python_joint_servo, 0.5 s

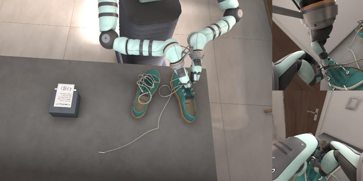R joints 60 24 -52 92 46 -79 109, 569 42 98, 10 48 -87, 99 -13 5, 0, tips 14 32 91, 16 44 92, 5 36 62. L joints 48 36 -54 108 10 -71 91, 573 59 104, 56 -14 -82, -81 15 -57, 0, tips 15 -32 91, 16 -43 92, 5 -37 53. Torso joints 251. Base. Camera 917 -356 1014, -36 14 -92, 23 97 6
right.servo_j([1.045, 0.424, -0.900, 1.613, 0.810, -1.372, 1.902])
right.gripper.move(0.000)
right.move_thumb(0.014, 0.032, 0.091)
right.move_index(0.016, 0.044, 0.092)
right.move_middle(0.005, 0.036, 0.062)
left.servo_j([0.831, 0.635, -0.936, 1.883, 0.172, -1.245, 1.596])
left.gripper.move(0.000)
left.move_thumb(0.015, -0.032, 0.091)
left.move_index(0.016, -0.043, 0.092)
left.move_middle(0.005, -0.037, 0.053)
torso.move(0.251)
base.move(0.000, 0.000, 0.000)

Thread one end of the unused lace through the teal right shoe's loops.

right.servo_j([1.045, 0.424, -0.901, 1.612, 0.809, -1.371, 1.902])
right.move_thumb(0.016, 0.037, 0.089)
right.move_index(0.017, 0.039, 0.089)
right.move_middle(0.005, 0.036, 0.058)
left.servo_j([0.839, 0.634, -0.933, 1.883, 0.205, -1.256, 1.587])
left.move_thumb(0.014, -0.030, 0.091)
left.move_index(0.016, -0.044, 0.092)
